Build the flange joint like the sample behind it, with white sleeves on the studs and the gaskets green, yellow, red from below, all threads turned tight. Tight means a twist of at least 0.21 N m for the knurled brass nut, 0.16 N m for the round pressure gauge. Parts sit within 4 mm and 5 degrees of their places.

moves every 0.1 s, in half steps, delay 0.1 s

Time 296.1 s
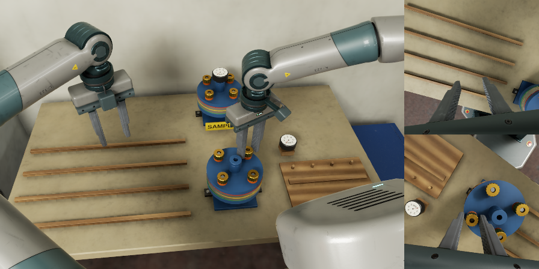C546 R528678403500600500425500434036e609586389 L443658399500600500587500550050e393601331

R502498499500348500500
R501498498500348500500
R501498498500348500500e512542516
R501500498500348500500
R502500499500348500500
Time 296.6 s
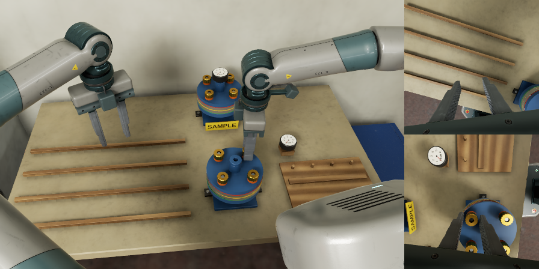C546 R528678403500600500514500401036e611593392 L443658399500600500587500550050e393601331

R502500499500348500500e507536512
R502498499500350500500
R502498499500350500500
R502498499500348500500
R503498497500348500500e501536511
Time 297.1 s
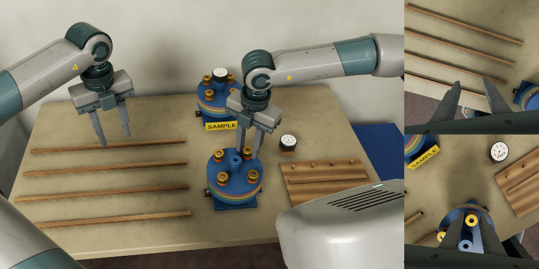C546 R528678403500600500590500457036e613600394 L443658399500600500587500550050e393601331

R502498499500348500500
R502498499501348498500
R501498498500348500500e500530508
R503500497500348500500
R502500499500352500500
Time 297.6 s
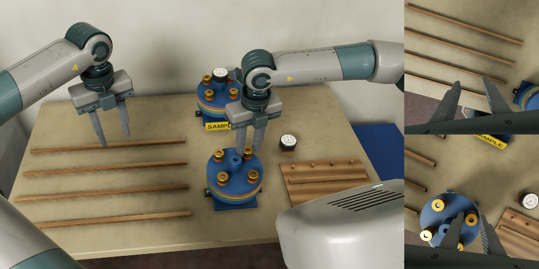C546 R528678403500600500585500553036e613606396 L443658399500600500587500550050e393601331

R502500499502370501500
R502498499502394501479
R502498499502428501500e495510503
R502498499500456500500
hold
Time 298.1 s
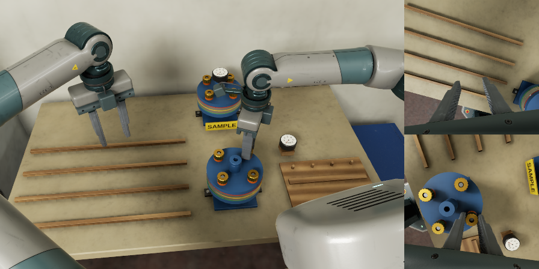C546 R528678403500600500527500596027e613610397 L443658399500600500587500550050e393601331

hold
hold
hold
hold
R502498499500544500500
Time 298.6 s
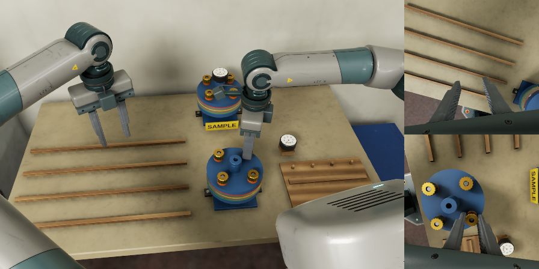C546 R528678403500600500521500598027e613609397 L443658399500600500587500550050e393601331

R502498499500590500500
R502498499500628500500e499480496
R502498499500644500500
R502498499500648500500
R502498499500652500500e494472494
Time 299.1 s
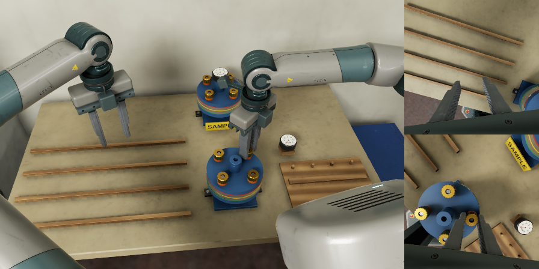C546 R528678403500600500580500560027e613606396 L443658399500600500587500550050e393601331

R502498499500652500500
R502498499500652500500
R502498499500652500500e494470492
R502498499500654500500
R502498499500654500500
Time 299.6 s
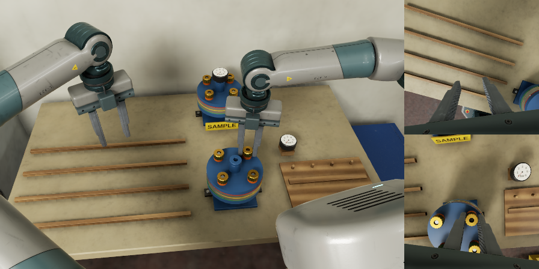C546 R528678403500600500594500465027e612600395 L443658399500600500587500550050e393601331

R502498499500654500500e495468490
R502498499502652501500
R502498499502652501500
R502498499502652501500e491462487
R504498499502652501500
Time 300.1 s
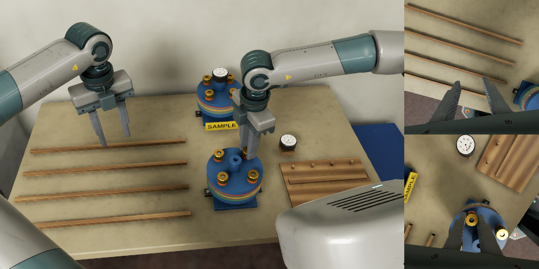C546 R528678403500600500521500402027e611594392 L443658399500600500587500550050e393601331

R504498499502652501500
R504498499502654501500e490460484
R505498497502654501500
R503498497502654501500
R503498497502652501500e481456481
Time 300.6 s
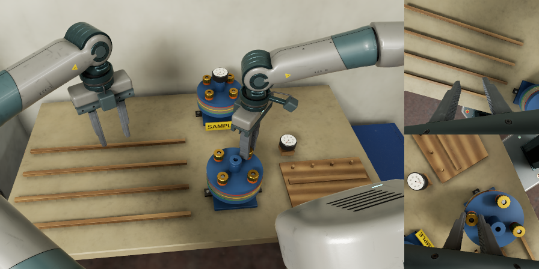C546 R528678403500600500429500429027e609586389 L443658399500600500586500550050e393601331

R503498497500652500500
R503498497500652500500e474452477
R503498497500652500500
R503498497500652500500
R503498497500652500500
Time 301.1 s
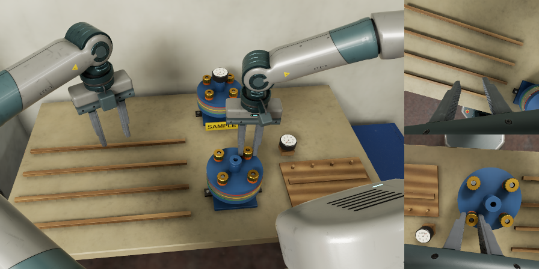C546 R528678403500600500402500521027e605577385 L443658399500600500587500550050e393601331

R503498497500652500500e461448469
R503498497500650500500
R503498497500632500500
R503498497500598500510
R503498497500524500509
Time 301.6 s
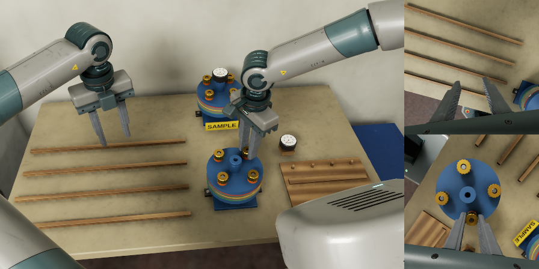C546 R528678403500600500457500590036e598567379 L443658399500600500587500550050e393601331

R502498499500450500500
R502498499500392500500
R502498501500364500500
R502498501500354500500
R502498499502350501500e530556532
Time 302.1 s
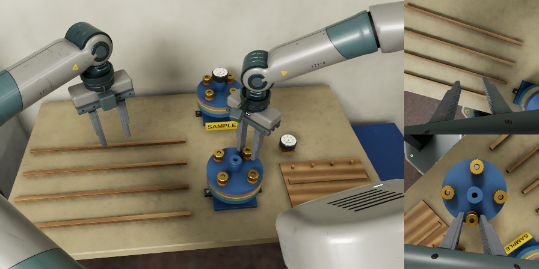C546 R528678403500600500416500554036e603573383 L443658399500600500587500550050e393601331

R502498499502348501500
R502498499502348501500
R502500499500348500500
R502500499500350500500e518552524
R502500499500350500500
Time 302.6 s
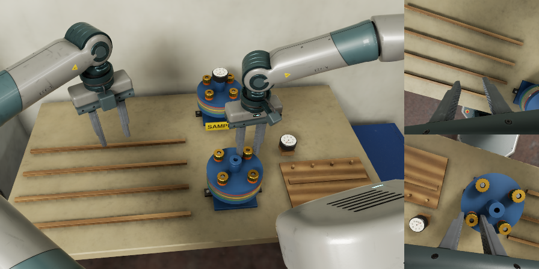C546 R528678403500600500409500459036e608583388 L443658399500600500586500550050e393601331

R502498499500348500500
R503498497500348500500
R502498499500348500500e511544518
R502500499500348500500
R501498498500348500500
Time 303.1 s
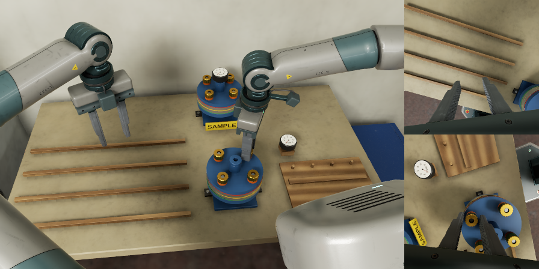C546 R528678403500600500485500401036e611591392 L443658399500600500587500550050e393601331

R501498498500348500500e506540514
R501498498500348500500
R502498499500348500500
R502498499500348500500e505536512
R502498499500350500500
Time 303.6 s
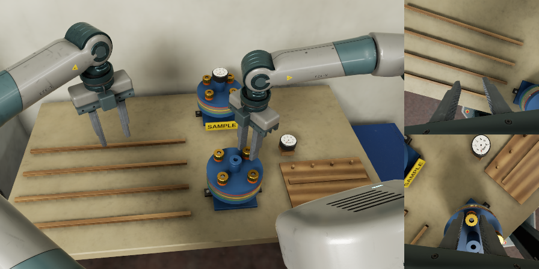C546 R528678403500600500575500433036e612599394 L443658399500600500587500550050e393601331

R502500499500350500500
R503500497500348500500e503532509
R502500499500348500500
R502498499502348501500
R501498498502348501500
